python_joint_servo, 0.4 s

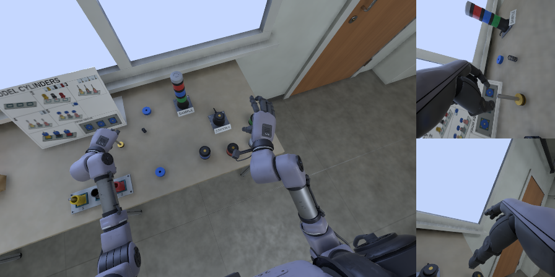R joints -19 14 140 148 50 -125, 457 -266 1125, 72 -13 -68, 57 -46 68, 96, tips 15 -12 123, 26 105 124, 5 106 125, -16 106 122, -40 102 103. L joints 14 7 84 28 -42 -64, 635 292 951, 55 24 -80, -66 72 -23, 18, tips 15 -23 124, 22 -69 125, 5 -44 74, -11 -40 66, -27 -38 59. Torso joints 598. Base. Camera 213 -19 1685, 34 -12 -93, -34 -94 0
right.servo_j([-0.331, 0.241, 2.445, 2.584, 0.872, -2.184])
right.gripper.move(0.096)
right.move_thumb(0.015, -0.012, 0.123)
right.move_index(0.026, 0.105, 0.124)
right.move_middle(0.005, 0.106, 0.125)
right.move_ring(-0.016, 0.106, 0.122)
right.move_little(-0.040, 0.102, 0.103)
left.servo_j([0.252, 0.119, 1.470, 0.495, -0.732, -1.125])
left.gripper.move(0.018)
left.move_thumb(0.015, -0.023, 0.124)
left.move_index(0.022, -0.069, 0.125)
left.move_middle(0.005, -0.044, 0.074)
left.move_ring(-0.011, -0.040, 0.066)
left.move_little(-0.027, -0.038, 0.059)
torso.move(0.598)
base.move(0.000, 0.000, 0.000)

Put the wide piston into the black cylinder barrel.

right.servo_j([-0.331, 0.242, 2.445, 2.586, 0.873, -2.183])
left.servo_j([0.247, 0.119, 1.464, 0.498, -0.719, -1.132])
left.move_thumb(0.014, -0.022, 0.124)
left.move_middle(0.005, -0.043, 0.074)
left.move_little(-0.028, -0.037, 0.059)
